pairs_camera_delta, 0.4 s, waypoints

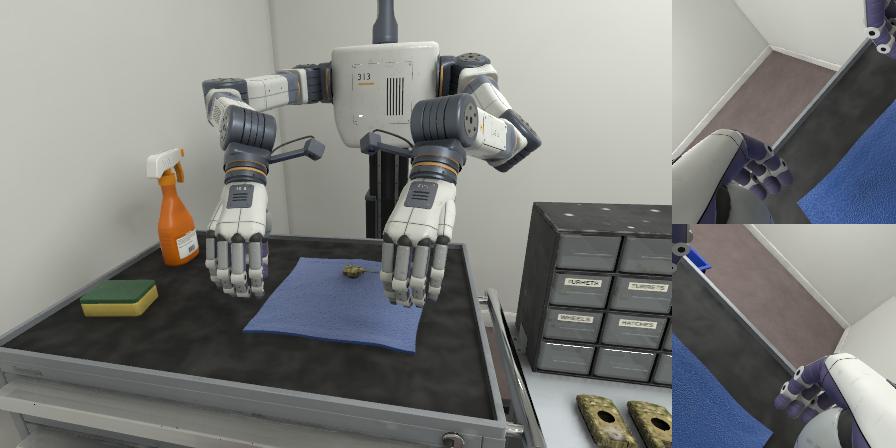R -111 80 539, 4 94 35, -1 35 -94, 38, tips 15 20 124, 21 73 125, 4 73 125, -12 74 122, -27 76 109. L 92 80 493, 5 94 35, 48 -33 81, 37, tips 15 -21 125, 21 -73 125, 4 -73 125, -12 -74 122, -28 -76 109. Base. Camera 331, -4 -94 -35

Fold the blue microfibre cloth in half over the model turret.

R: position x=-1 y=+21 z=+6 rotation rx=+0.1 ry=-0.7 rz=+0.0 grip=-1 thumb thumb_x=+0 thumb_y=+0 thumb_z=+0 index index_x=+0 index_y=+0 index_z=+0 middle middle_x=+0 middle_y=+0 middle_z=+0 ring ring_x=+0 ring_y=+0 ring_z=+0 little little_x=+0 little_y=+0 little_z=+0 | L: position x=-8 y=+29 z=+2 rotation rx=-0.2 ry=+0.5 rz=+1.0 grip=+1 thumb thumb_x=+0 thumb_y=+0 thumb_z=+0 index index_x=+0 index_y=+0 index_z=+0 middle middle_x=+0 middle_y=+0 middle_z=+0 ring ring_x=+0 ring_y=+0 ring_z=+0 little little_x=+0 little_y=+0 little_z=+0
